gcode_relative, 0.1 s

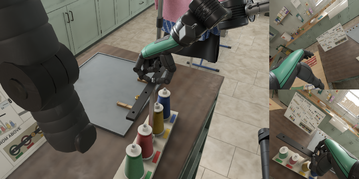R 440 67 252, -2 12 -99, 100 -5 -2, 7, tips 18 31 107, 18 61 108, 6 44 63, -10 41 57, -21 39 54. L 416 503 564, 1 1 -100, -100 0 -1, 96, tips 15 12 123, 21 -106 124, 4 -106 125, -13 -107 122, -28 -104 102. Base. Camera 316 548 621, 27 -74 -62, -94 -34 -1

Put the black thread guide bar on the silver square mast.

T1 G91 G1 X0.0 Y0.0 Z0.0 A0.0 B0.0 C0.0 S0.0
T1 M100 (thumb) -0.2 -3.7 2.1
T1 M100 (index) -0.6 4.4 2.8
